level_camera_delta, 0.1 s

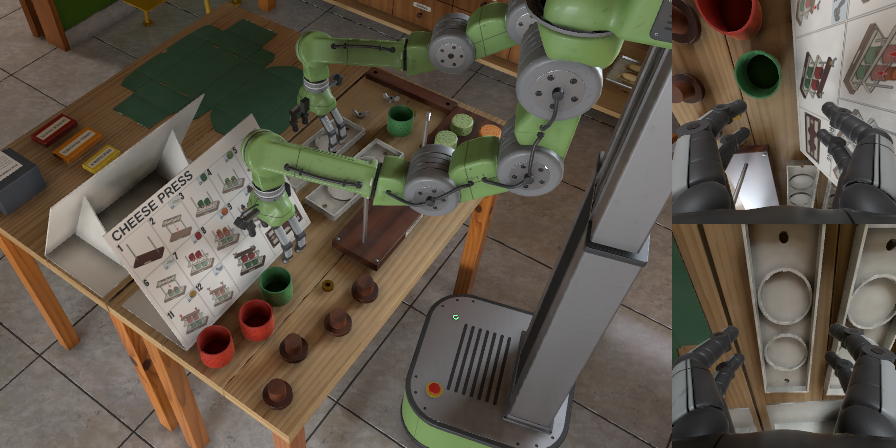R -43 1132 1259, 0 100 0, 77 0 -63, 101, tips 18 -58 147, 18 58 147, -18 58 147, -18 -58 147. L -126 1085 876, 0 100 1, -73 0 68, 84, tips 18 50 146, 18 -50 147, -18 -50 147, -18 49 147. Base. Camera 1203, 0 76 65, 100 0 0

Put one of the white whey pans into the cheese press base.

R500521498500500500501t500499500i500501500m500501500r500500500 L500500500500500500501t500500500i500500500m500500500r500500500 B500500500
